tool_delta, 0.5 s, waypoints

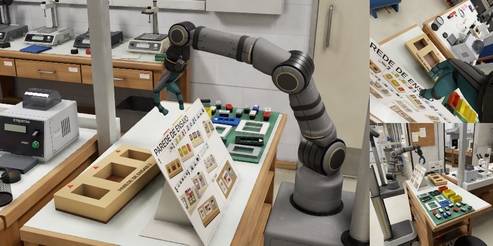R -37 490 1313, 36 93 -11, -88 37 29, 40, tips 13 13 105, 18 65 105, 3 66 105. Base. Camera 793, 0 38 93, 100 0 0

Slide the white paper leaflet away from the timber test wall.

R511503500500500500501t500500500i500500500m500500501 B500500500
